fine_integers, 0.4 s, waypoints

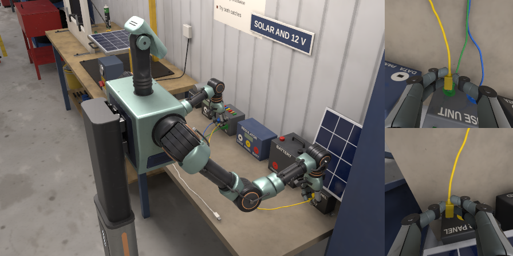R 602 -337 950, 9 4 -100, 19 98 6, 7, tips 0 -13 144, 12 10 146, -12 14 146. L 599 347 950, 9 -3 -100, -26 96 -6, 7, tips 0 14 144, 12 -9 146, -12 -13 146. Base. Camera -342 -1065 1964, 41 75 -52, 87 -49 -1
60201,-33680,94960,2961,30407,784,741,0,-1269,14406,1151,1008,14553,-1152,1358,14629,59904,34667,95009,-4108,30302,-687,748,0,1358,14394,1151,-857,14552,-1152,-1342,14602,0,0,0

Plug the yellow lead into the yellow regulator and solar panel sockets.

60395,-33330,94760,2434,30486,807,0,0,979,13141,1152,-795,13685,-1151,-567,13691,60245,32190,95009,-4107,30311,-677,0,0,-856,13211,1152,883,13713,-1152,547,13755,-80,82,3
